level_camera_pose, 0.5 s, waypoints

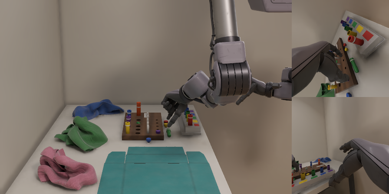R 360 401 1618, -89 44 -6, -36 -62 70, 96, tips 15 -12 123, 26 105 124, 5 106 125, -16 106 122, -40 102 103. L 87 469 1445, -51 86 3, 9 9 -99, 42, tips 15 -7 125, 24 -85 126, 5 -43 74, -11 -40 66, -27 -38 59. Base. Camera 533, 0 25 97, 100 0 0
R590600655411544494464438570096t500500500i500500500m500500500r500500500l500500500 L522617611449586503509509401042t500500500i500500500m500500500r500500500l500500500 B500500500

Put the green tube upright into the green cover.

R590600654 L521620611453588500512506401042
